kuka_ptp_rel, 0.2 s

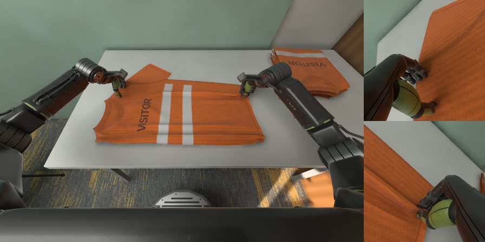R joints 44 43 -38 88 -139 69 -153, 590 -295 816, 0 1 -100, 100 0 0, 0, tips 14 37 124, 22 51 126, 2 50 125, -12 47 122, -27 49 109. L joints 58 47 -60 81 48 -59 34, 615 298 816, 1 0 -100, -100 0 -1, 50, tips 15 -14 124, 21 -79 126, 5 -79 125, -12 -80 121, -28 -82 109. Torso joints 362. Base. Head 0 56. Camera 92 0 1319, 56 0 -83, 0 -100 0

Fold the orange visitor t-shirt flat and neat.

L: PTP_REL {A1 -0.14, A2 0.03, A3 -0.03, A4 0.13, A5 -0.12, A6 0.05, A7 0.16}
L: GRIP(39.2)
L: SET_thumb({thumb_x -0.2, thumb_y -4.1, thumb_z 0.0})
L: SET_index({index_x -0.4, index_y 7.5, index_z 0.0})
L: SET_middle({middle_x -0.3, middle_y 5.6, middle_z -0.1})
L: SET_ring({ring_x -0.1, ring_y 5.0, ring_z 0.0})
L: SET_little({little_x -0.4, little_y 3.7, little_z 0.2})
